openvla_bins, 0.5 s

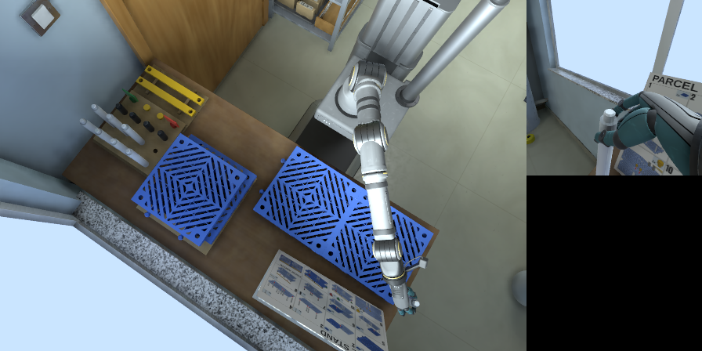R 437 375 993, 62 42 66, -24 91 -34, 16, tips 19 22 106, 20 52 104, 1 49 101. Base. Camera 1264, -1 -22 -98

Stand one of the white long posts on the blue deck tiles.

128 129 133 128 128 128 3 128 128 128 128 128 128 128 128 128 128 128 128
